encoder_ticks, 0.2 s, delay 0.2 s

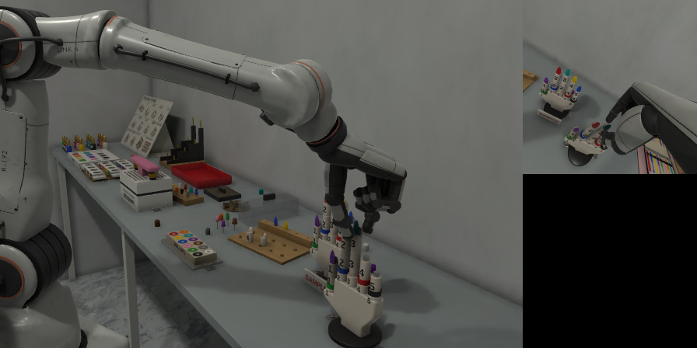R joints 65 0 104 21 52 -67, 404 -460 212, 10 -3 -99, 86 -49 11, 9, tips 21 45 176, 22 89 178, 9 61 99, -14 58 88, -31 57 79. Torso joints 353. Base. Camera -328 -705 508, 82 50 -26, 53 -85 2
2783,2048,3230,2291,2642,1289,9,21,45,176,22,89,178,9,61,99,-14,58,88,-31,57,79,353,0,0,2048

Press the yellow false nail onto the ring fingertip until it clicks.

2784,2045,3219,2281,2656,1294,11,21,44,177,22,89,178,9,62,105,-14,58,93,-30,57,83,354,0,0,2048
